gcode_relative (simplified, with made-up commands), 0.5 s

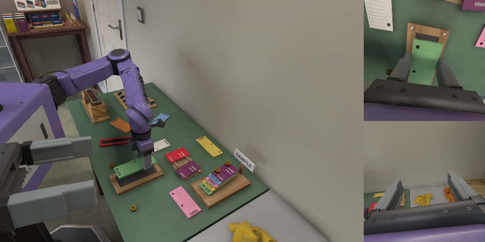R 427 -296 489, 93 36 -7, 36 -91 20, 94. L 417 122 73, 0 0 -100, 54 -84 0, 53. Base. Camera 541 -493 708, 1 81 -59, 100 1 4

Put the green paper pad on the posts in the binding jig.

T2 G91 G1 X0.8 Y0.3 Z-26.8 A0.0 B0.0 C0.0 S51.0
